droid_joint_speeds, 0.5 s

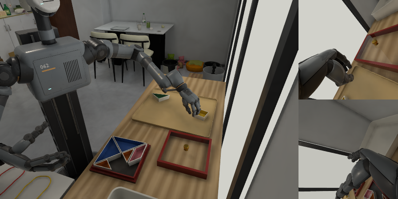R joints 8 35 11 101 -76 59 -125, 551 -195 373, 4 98 17, 92 3 -39, 96, tips 17 -13 122, 29 106 123, 6 107 125, -18 107 121. L joints -14 73 -5 108 43 -31 23, 548 488 123, 24 11 -96, -97 11 -23, 18, tips 16 -30 123, 25 -64 125, 6 -64 124, -13 -40 66. Torso joints 669. Base. Camera 1044 -256 766, -64 56 -54, 67 74 -2

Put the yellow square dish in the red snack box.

[0.00, 0.00, 0.00, 0.00, 0.00, 0.00, 0.00, 0.00, 0.000, 0.000, 0.000, 0.000, 0.000, 0.000, 0.000, 0.000, 0.000, 0.000, 0.000, 0.000, 0.60, 0.11, -0.31, -0.85, 1.02, -0.30, -0.52, 0.81, 0.000, 0.000, 0.000, 0.000, 0.000, 0.000, 0.000, 0.000, 0.000, 0.000, 0.000, 0.000, 0.000, 0.000, 0.000, 0.000]
